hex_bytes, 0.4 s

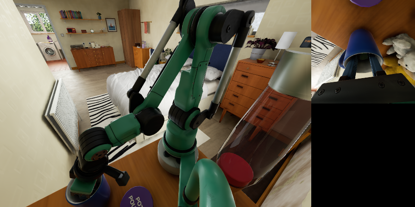R -165 320 113, -38 93 0, -1 0 -100, 27. Camera 405, 0 56 83, 100 0 0

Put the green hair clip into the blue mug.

7EE8007D1800800800A51
